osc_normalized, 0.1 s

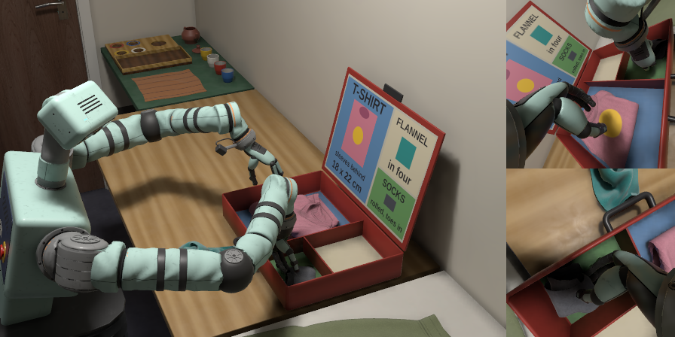R 613 -194 824, 17 -73 -66, -15 64 -75, 26, tips 12 20 105, 18 59 105, 3 59 105. L 638 35 941, 0 0 -100, -82 57 0, 35, tips 13 -16 105, 18 -63 105, 4 -63 105. Base. Camera 60 -1360 1882, 31 80 -51, 93 -38 -2

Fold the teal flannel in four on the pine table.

[-0.005, 0.022, -0.001, 0.024, 0.007, -0.013, 0.36, 0.000, 0.000, 0.000, 0.000, 0.000, 0.000, 0.000, 0.000, 0.000, 0.000, 0.000, 0.000, 0.000, 0.000, 0.000, 0.14, 0.000, 0.000, 0.000, 0.000, 0.000, 0.000, 0.000, 0.000, 0.000, 0.000, 0.000, 0.000]
